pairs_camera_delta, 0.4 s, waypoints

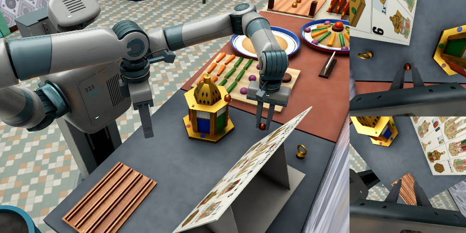R -76 28 804, 8 74 67, 23 64 -73, 42. L 315 29 1055, 8 74 67, -91 -23 35, 22. Base. Camera 794, -8 -74 -67

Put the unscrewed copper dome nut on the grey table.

R: position x=+0 y=+0 z=+0 rotation rx=+0.1 ry=+0.0 rz=+0.0 | L: position x=+3 y=+22 z=+20 rotation rx=+0.0 ry=-0.1 rz=+0.1 grip=-6 | base forward=+0 left=+0 turn_left=+0.0
